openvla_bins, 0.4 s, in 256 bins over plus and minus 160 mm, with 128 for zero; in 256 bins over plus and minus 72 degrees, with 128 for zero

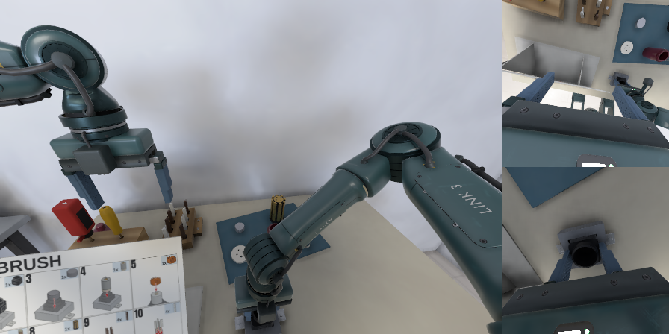R 24 337 390, -1 87 49, 99 -7 13, 49. L -214 56 302, 0 87 49, 99 -8 13, 110. Base. Head -9 29. Camera 529, 0 -87 -49

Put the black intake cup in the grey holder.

128 127 127 128 128 128 139 128 128 128 128 128 128 255 128 128 128 128 128
